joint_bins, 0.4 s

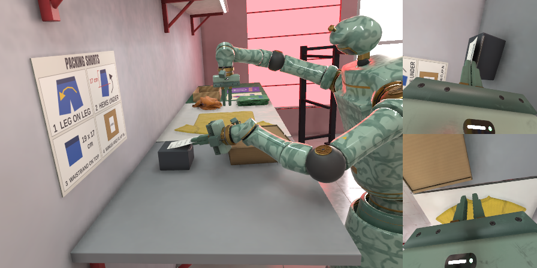R joints 130 27 -97 69 -115 122 -95, 638 -186 174, 1 1 -100, 100 9 1, 14. L joints 86 35 -73 98 22 -49 -8, 750 93 97, 91 -35 -23, -24 1 -97, 0. Torso joints 148. Base. Camera 603 1116 435, 11 -95 -29, -99 -10 -7

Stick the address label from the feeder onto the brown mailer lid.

128 128 128 128 128 128 128 31 131 128 128 128 132 127 127 8 128 128 128 128
